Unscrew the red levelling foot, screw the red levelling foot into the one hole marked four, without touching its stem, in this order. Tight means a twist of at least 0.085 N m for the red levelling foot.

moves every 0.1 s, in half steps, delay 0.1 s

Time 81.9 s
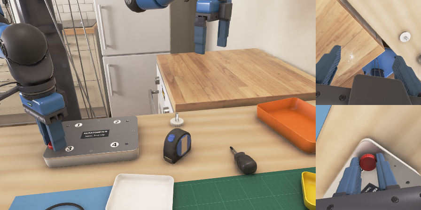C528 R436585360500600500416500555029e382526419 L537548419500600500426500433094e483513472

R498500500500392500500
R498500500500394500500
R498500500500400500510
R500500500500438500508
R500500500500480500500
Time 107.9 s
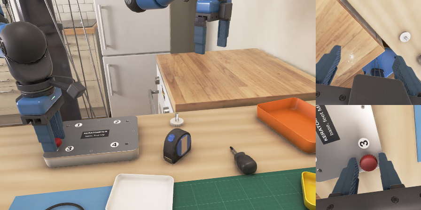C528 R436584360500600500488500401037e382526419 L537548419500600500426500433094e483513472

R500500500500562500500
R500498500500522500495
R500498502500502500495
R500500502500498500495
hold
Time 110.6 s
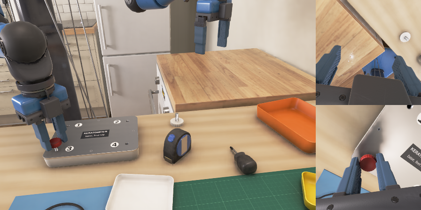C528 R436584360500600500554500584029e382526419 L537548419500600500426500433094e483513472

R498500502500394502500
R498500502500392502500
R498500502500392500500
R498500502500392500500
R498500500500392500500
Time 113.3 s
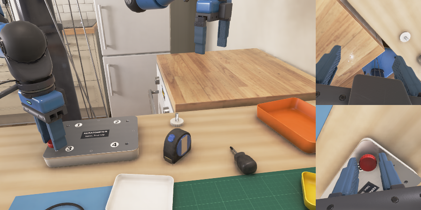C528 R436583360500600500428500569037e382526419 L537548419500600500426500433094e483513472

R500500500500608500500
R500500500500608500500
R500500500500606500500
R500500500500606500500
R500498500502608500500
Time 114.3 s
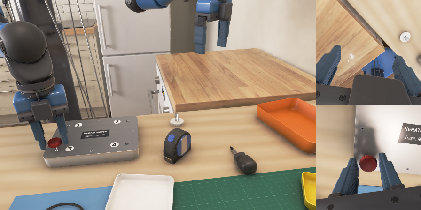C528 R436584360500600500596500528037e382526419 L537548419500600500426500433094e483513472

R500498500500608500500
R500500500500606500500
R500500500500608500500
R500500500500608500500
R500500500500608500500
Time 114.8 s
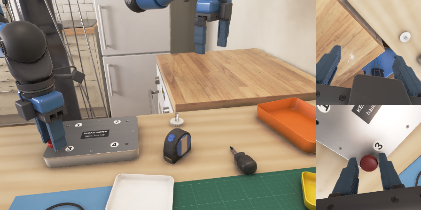C528 R436583360500600500573500431037e382526419 L537548419500600500426500433094e483513472

R500500500500608500500
R500498500500606500500
R500498500500608500495
R500500500500608500500
R500500502500600500495
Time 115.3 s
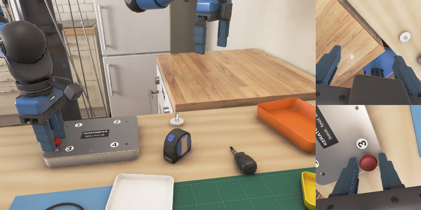C528 R436583360500600501477501403037e382526419 L537548419500600500426500433094e483513472

R500498502498562500500
R498498500498520500500
R498500500500502500495
hold
R500500500500500500500
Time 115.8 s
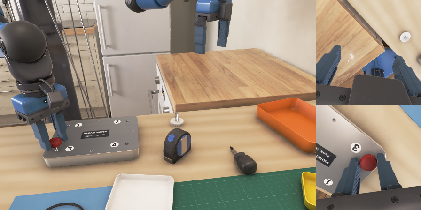C528 R436583360500600500443500418032e382526419 L537548419500600500426500433094e483513472

hold
R500500500500500500495
hold
R500500500500500500495
hold
R500500500500500500504
R500500500500492500500
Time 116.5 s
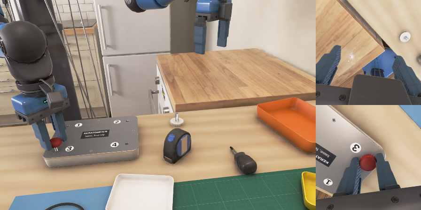C528 R436583360500600500443500418029e382526419 L537548419500600500426500433094e483513472

R500500500500454500500
R500500500500412500500
R500500500500396500500
R500500502500394500500
R500500502500392500500
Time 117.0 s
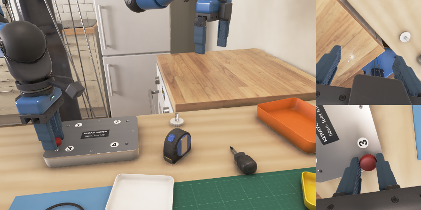C528 R436583360500600500505500400029e382526419 L537548419500600500426500433094e483513472

R500500502500392500500
R500500502500392500500
R500500502500392500500
R501498504500392500500
R501498504500392500500
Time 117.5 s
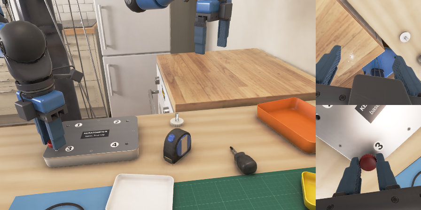C528 R436583360500600500589500455029e382526419 L537548418500600500426500433094e483513472

R499498504502392500500
R499498504502392500500
R499498504500392502500
R499498504500392500500
R499498504500392500500
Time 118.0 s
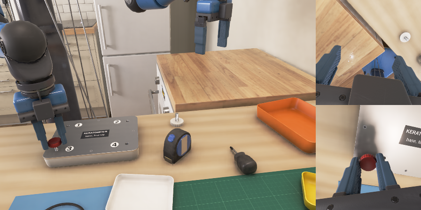C528 R436583360500600500584500555029e382526419 L537548418500600500426500433094e483513472

R497498505500392502500
R496498503500392502500
R496498503500394502500
R496498503500394502500
R496498503500392500500
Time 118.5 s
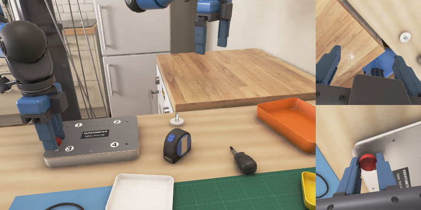C528 R436583360500600500496500600029e382526419 L537548419500600500426500433094e483513472

R496498501500392500500
R496498501500392502500
R498498500498392500500
R498498500500392500500
R498498500500392500500
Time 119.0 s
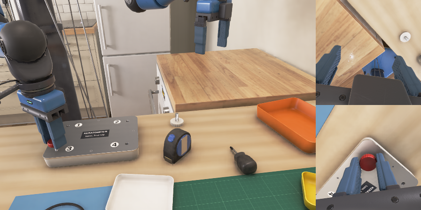C528 R436583360500600500411500546029e382526419 L537548419500600500426500433094e483513472

R498498500500392500500
R498498500500392500500
R498498500500400500510
R500498500500440500508
R500498500500480500500
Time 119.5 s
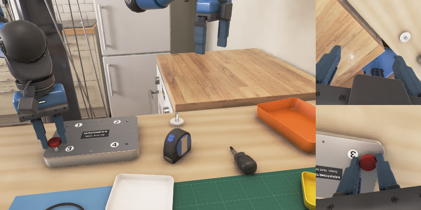C528 R436583360500600501412500453029e382526419 L537548419500600500426500433094e483513472

hold
hold
R500500500
hold
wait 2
R498500500500546500500
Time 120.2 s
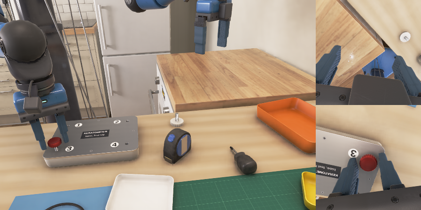C528 R436583360500600501414500450037e382526419 L537548419500600500426500433094e483513472

R498500500500592500500
R500498500500606500500
R500498500500608500500
R500500500500608500500
R500500502500608500500
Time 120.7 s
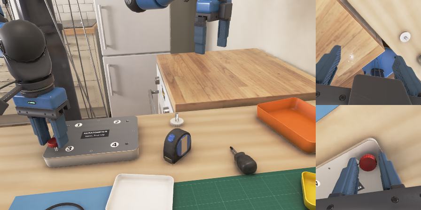C528 R436583360500600500406500534037e382526419 L537548419500600500426500433094e483513472

R500500502500608500500
R500500500500608502500
R500500500500608502500
R500498500500608500500
R498498500500606500500
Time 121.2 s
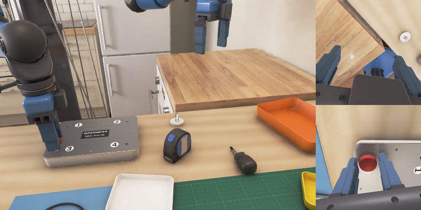C528 R436583360500600500482500598037e382526419 L537548419500600500426500433094e483513472

R498500500500606500500
R500500500500608500500
R500500500500608500500
R500498500500608500500
R500500500500608500500
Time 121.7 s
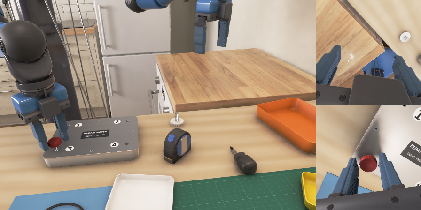C528 R436583360500600500576500565037e382526419 L537548419500600500426500433094e483513472

R500500500500608500500
R500498500500608500500
R500498500500608500500
R500500500500606500500
R500500502500608500500
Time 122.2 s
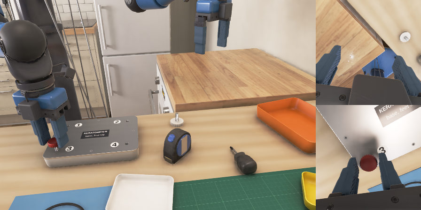C528 R436583360500600500594500467037e382526419 L537548419500600500426500433094e483513472

R500500502500608500500
R498500500500608500500
R498498500500608500500
R500498500500608500500
R500500500500608500495
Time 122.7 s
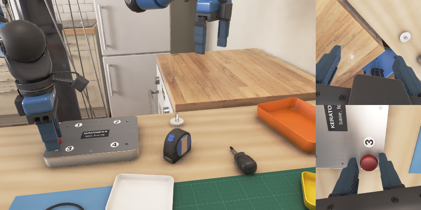C528 R436583360500600501518501402037e382526419 L537548419500600500426500433094e483513472

R500500500498606500500
R500500500498600500495
R500500500500562500500
R500500500500520500495
R500498500500502500495
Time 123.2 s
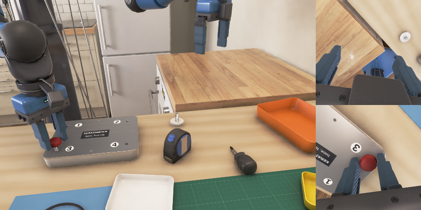C528 R436583360500600500443500418032e382526419 L537548419500600500426500433094e483513472

hold
R500500500500500500495
hold
R500500502500500500495
hold
R500500500500500500504
hold
R500500500500474500500
R500500500500430500500
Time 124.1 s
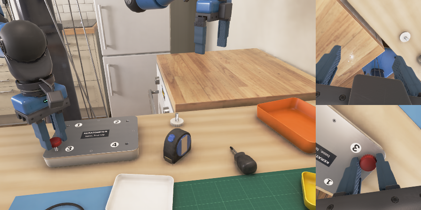C528 R436583360500600500442500418029e382526419 L537548419500600500426500433094e483513472

R500500502500402500500
R500500502500394500500
R500500502500392500500
R500498502500392500500
R500498502500392500500
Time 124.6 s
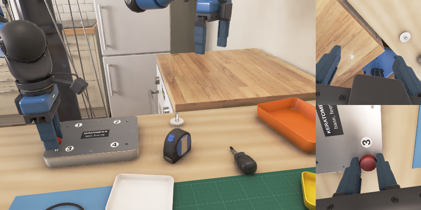C528 R436583360500600500526500403029e382526419 L537548418500600500426500433094e483513472

R500498502500392500500
R500498502500392500500
R498498502500392500500
R498498502500392500500
R498498502500392500500
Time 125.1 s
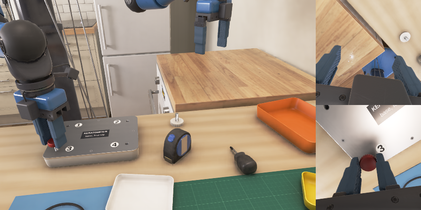C528 R436583360500600500597500474029e382526419 L537548418500600500426500433094e483513472

R498498502500392500500
R498498502500392502500
R498498502500392502500
R498498502500392500500
R498498502500392500500
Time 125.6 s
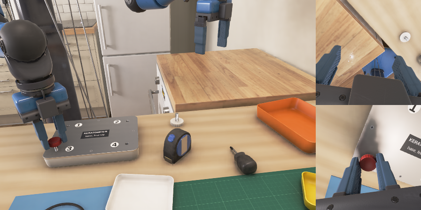C528 R436583360500600500571500571029e382526419 L537548418500600500426500433094e483513472

R498498502500392502500
R498498502500392502500
R498498502500392500500
R498498502500392500500
R498498500500394500500
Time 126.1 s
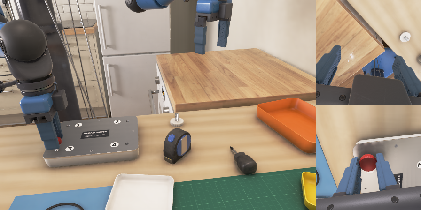C528 R436583360500600500474500597029e382526419 L537548418500600500426500433094e483513472

R498498500500394500500
R498498500500392500500
R498498500500392500500
R498498500500392500500
R498498500500392500500
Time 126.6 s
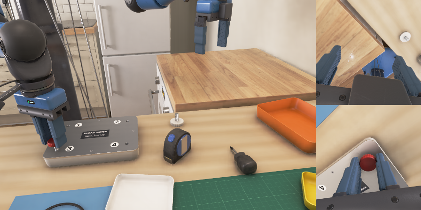C528 R436583360500600500404500527029e382526419 L537548419500600500426500433094e483513472

R498498500500392500500
R498498500500416500510
R500498500500462500508
hold
hold
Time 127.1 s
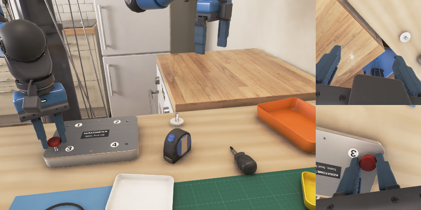C528 R436583360500600500414500450032e382526419 L537548419500600500426500433094e483513472

hold
hold
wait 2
R498500502500546500500
R498500502500592500500
R500500500500606500500
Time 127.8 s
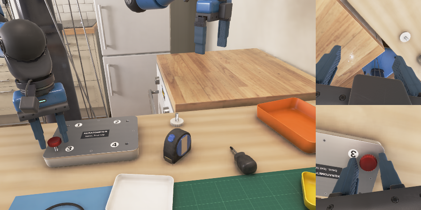C528 R436583360500600500407500463037e382526419 L537548419500600500426500433094e483513472

R500500500500608500500
R500500500500608500500
R500500500500606500500
R500498500500606500500
R498498500500608500500
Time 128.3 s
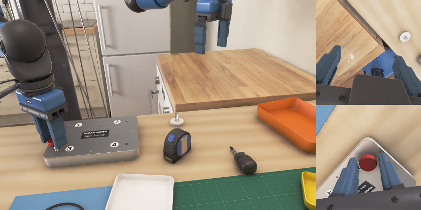C528 R436583360500600500421500561037e382526419 L537548419500600500426500433094e483513472

R498500500500608502500
R500500500500608502500
R500500500500608500500
R500500500500608500500
R500498500500608500500
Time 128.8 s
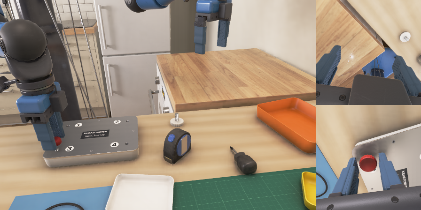C528 R436583360500600500513500599037e382526419 L537548419500600500426500433094e483513472

R500498502500608500500
R500500502500608500500
R500500500500606500500
R500498500500608500500
R500498500500608500500
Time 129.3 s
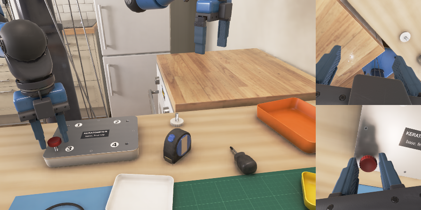C528 R436583360500600500592500539037e382526419 L537548419500600500426500433094e483513472

R500500500500608500500
R500500500500608500500
R500500500498608500500
R498500500498608500500
R498500500500608500500
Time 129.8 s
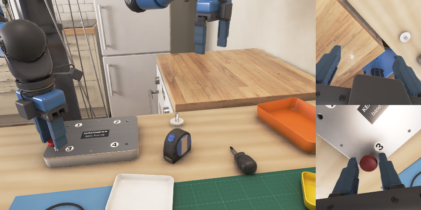C528 R436583360500600500579500439037e382526419 L537548419500600500426500433094e483513472

R500498500500608498500
R500498500500606500500
R500500500500606500495
R500500500500608500500
R500500502500600500495
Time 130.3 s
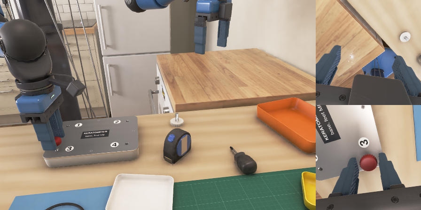C528 R436583360500600500488500401037e382526419 L537548419500600500426500433094e483513472

R500500500500562500495
hold
R498498502500502500495
hold
R500498502500500500495
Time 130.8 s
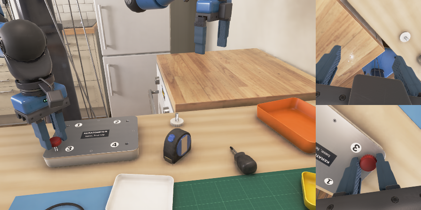C528 R436583360500600500443500418029e382526419 L537548419500600500426500433094e483513472

hold
R498498500500500500504
hold
hold
R500498502500454500500
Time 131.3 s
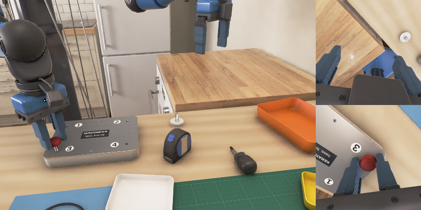C528 R436583360500600500443500418029e382526419 L537548419500600500426500433094e483513472

R500498502500406500500
R498498502500392500500
R498498502500392500500
R498498502500392500500
R498498502500392500500
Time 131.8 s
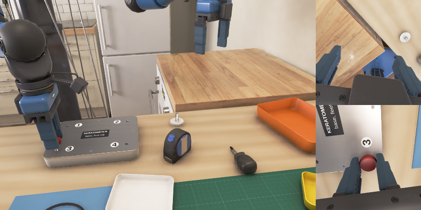C528 R436583360500600500526500404029e382526419 L537548418500600500426500433094e483513472

R498498502500394500500
R498498502500392500500
R498498502500392500500
R498498502500392500500
R498498502500392500500
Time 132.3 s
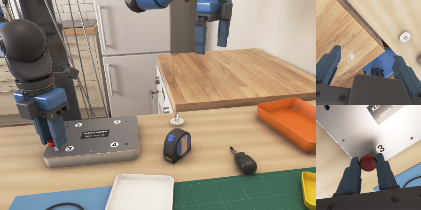C528 R436583360500600500597500474029e382526419 L537548418500600500426500433094e483513472

R498498502500392500500
R498498502500392500500
R498498502500392500500
R498498502500392500500
R498498502500392500500
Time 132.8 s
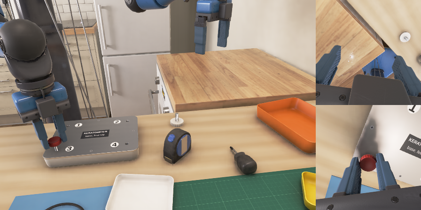C528 R436583360500600500571500571029e382526419 L537548418500600500426500433094e483513472

R498498502500392500500
R498498502500392500500
R498498502500392500500
R498498502500392500500
R498498502500392500500
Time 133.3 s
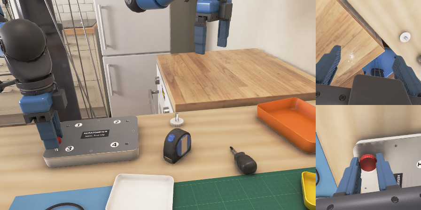C528 R436583360500600500474500597029e382526419 L537548418500600500426500433094e483513472

R498498502500392500500
R498498502500394500500
R498498500500392500500
R498498500500392500500
R498498500500394500500
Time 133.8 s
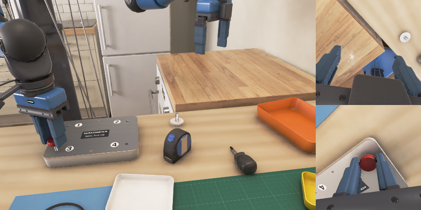C528 R436583360500600500404500526029e382526419 L537548419500600500426500433094e483513472

R498498502500392500500
R498498502500400500510
R498498502500438500508
R498498502500478500500
hold
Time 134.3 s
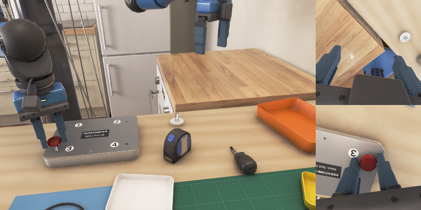C528 R436583360500600500414500450038e382526419 L537548418500600500426500433094e483513472

R500500500
hold
hold
hold
R500498500
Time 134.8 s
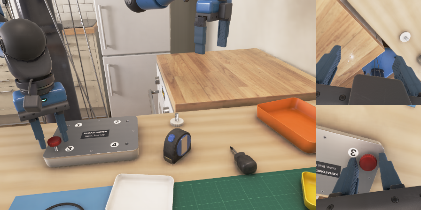C528 R436583360500600500414500449037e382526419 L537548419500600500426500433094e483513472

hold
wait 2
R500500500500546500500
R500500500500594500500
R500500500500608500500
R500500500500608500500
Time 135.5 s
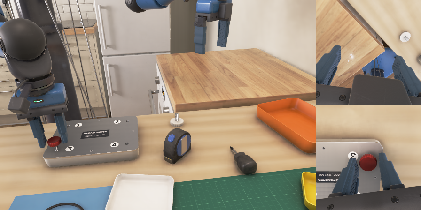C528 R436582360500600500402500483037e382526419 L537548419500600500426500433094e483513472

R500500500500608500500
R500498500500606500500
R498498500500608500500
R498500500500608500500
R500500502500608500500
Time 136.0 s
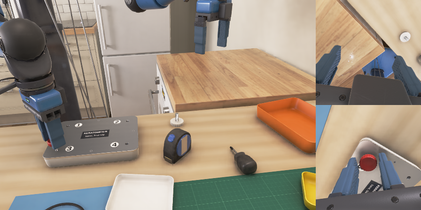C528 R436582360500600500435500576037e382526419 L537548419500600500426500433094e483513472

R500500502500608500500
R500500500500608500500
R500500500500606500500
R500500500500606500500
R500500500500608500500
